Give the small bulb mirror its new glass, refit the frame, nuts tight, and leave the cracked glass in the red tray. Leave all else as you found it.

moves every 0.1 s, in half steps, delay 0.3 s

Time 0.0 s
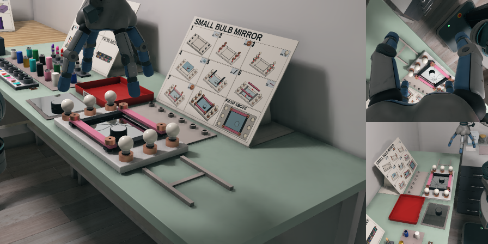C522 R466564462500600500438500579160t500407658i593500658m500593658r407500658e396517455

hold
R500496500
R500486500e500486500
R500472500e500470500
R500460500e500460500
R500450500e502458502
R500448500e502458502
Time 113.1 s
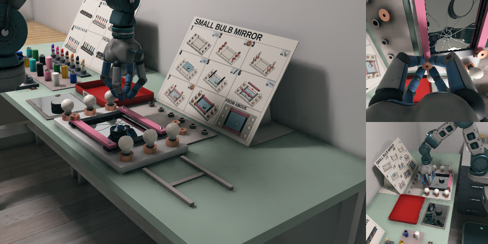C522 R463600552500600501406500534020t500481657i519500657m500520657r480500657e419489517

R542494524500604500500
R540502527500604500500
R538512525500604500500
R533524521500600500500
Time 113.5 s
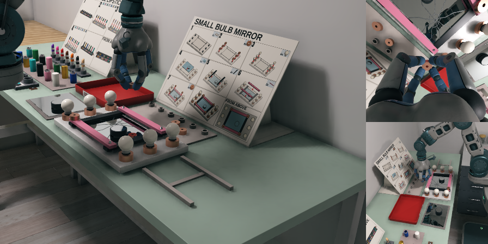C522 R470596557500600500454500589020t500481657i519500657m500520657r480500657e420491522

R524546515500582500500
R515564508500560498500
R507572503502532498500
R500572502
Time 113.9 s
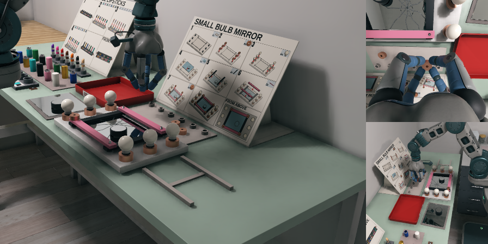C522 R477602562499600500523501597020t500481657i519500657m500520657r480500657e427497529

R500558500
R500540500
R500520500
R498506498500500500500
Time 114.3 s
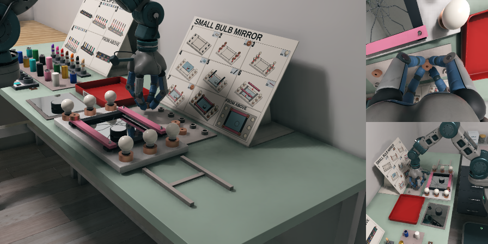C522 R477617562500600500537500593020t500481657i519500657m500520657r480500657e432504533

R500502500
hold
Rt500505498i491500496m500492496r509500496
Rt500502500i497500499m500497499r503500499
R500504500t500499500i501500500m500501500r499500500
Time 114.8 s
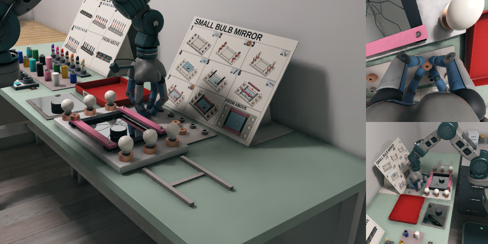C522 R477619562500600500537500593020t500481657i519500657m500520657r480500657e433505533

Rt500497500i503500500m500503500r497500500
R500498498t500495500i505500500m500505500r495500500
R500478498m500504500
R500448500t500497500m500502500
R496416499500504500500t500498500i502500500m500501500r498500500
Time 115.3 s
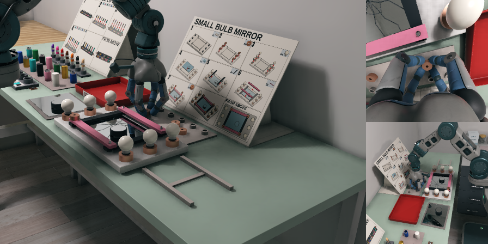C522 R477619562500600500537500593026t500478657i522500657m500523657r478500657e433505533

R487398492500512500500t500498500
R455418468500530500500m500501500r499500500
R423450442498550500500i501500500
R405478429498560502500
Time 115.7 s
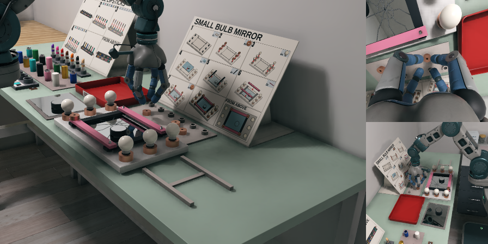C522 R477603562500600500540499591032t500475657i526500657m500525657r474500657e426497529

R398492426500562502500e408464465
R398500426500562502500
R397500428498562502500
R405502429498562502500
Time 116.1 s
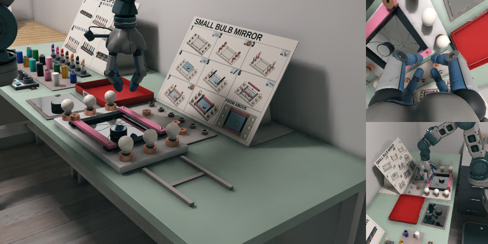C522 R459596548501600501573499568033t500474657i526500657m500526657r474500657e408487520

R414506436498560502500e411492487
R430512449498560502500e430498508
R448518465498558502500e456500520
R473514482498538502500e482500517
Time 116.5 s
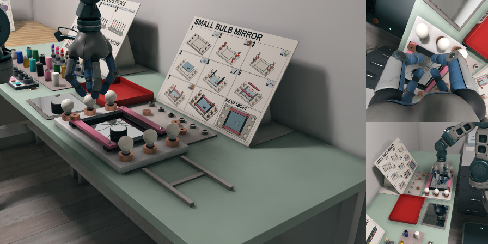C522 R439596532501600501596499529033t500474657i526500657m500526657r474500657e388484513

hold
hold
hold
R500504500500542500500t500505500i495500500m500495500r505500500e500502516
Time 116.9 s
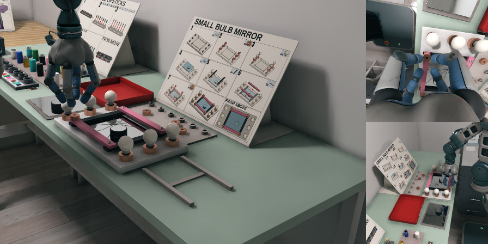C522 R432599528500600500600500502033t500474657i526500657m500526657r474500657e382483516

R500508500500584500500t500501500i499500500m500499500r501500500e500506526
R498510500498598500500i499500500m500499500r501500500e497512525
R500512498498600500500t500504500i496500500m500496500r504500500e498512514
R502512498500600500500t500504500
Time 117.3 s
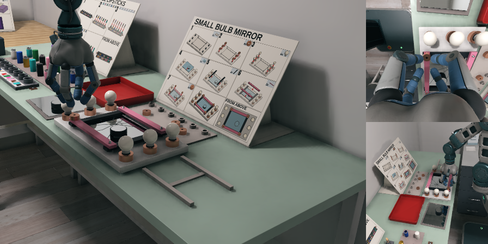C522 R432600528500600500596500472028t500476657i524500657m500524657r476500657e382484519

R502510500500600498500t500504500
R500510500500602498500t500504500i495500500m500496500r505500500
R498510500500602500500t500501500i499500500m500499500r501500500
R500510500500600500500i499500500m500499500r501500500
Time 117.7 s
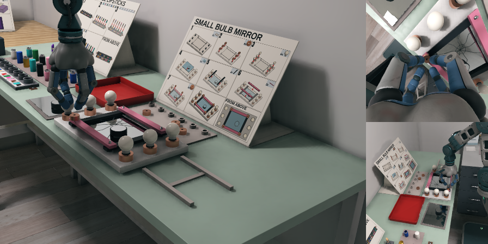C522 R432602527500600500551500414022t500479657i521500657m500520657r480500657e382486521

R502510500500600500500t500501500i499500500m500499500r501500500
R500512500500600500500t500501500
R500512500500600500500
R500510500500600500500i499500500r501500500
